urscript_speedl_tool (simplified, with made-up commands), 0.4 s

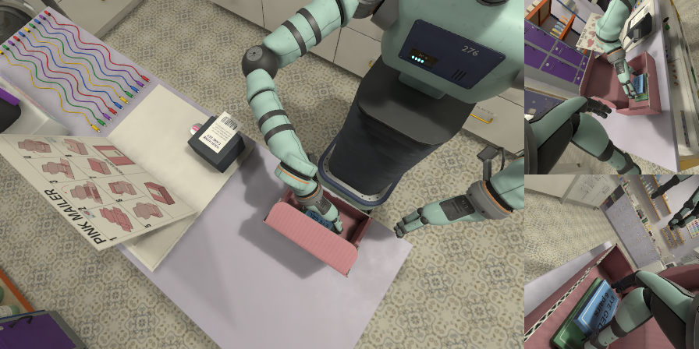R 93 699 114, -10 98 -15, 79 -1 -61, 81, tips 13 -10 103, 18 87 105, 4 89 105. L 277 557 76, 6 98 -20, 98 -1 21, 81, tips 13 11 103, 18 -89 104, 3 -90 105. Base. Camera 1591, -8 94 33, 100 9 0

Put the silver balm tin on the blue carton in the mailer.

right: speedl(in_tool([-0.006, -0.005, -0.061, 0.00, 0.00, 0.00]), a=5)
right: rq_move(0)
right: set_thumb([0.000, 0.000, 0.000])
right: set_index([0.000, 0.000, 0.000])
right: set_middle([0.000, 0.000, 0.000])
left: speedl(in_tool([0.000, 0.000, 0.000, 0.00, 0.00, 0.00]), a=5)
left: rq_move(0)
left: set_thumb([0.000, 0.000, 0.000])
left: set_index([0.000, 0.000, 0.000])
left: set_middle([0.000, 0.000, 0.000])
set_base([0.000, 0.000, 0.000])
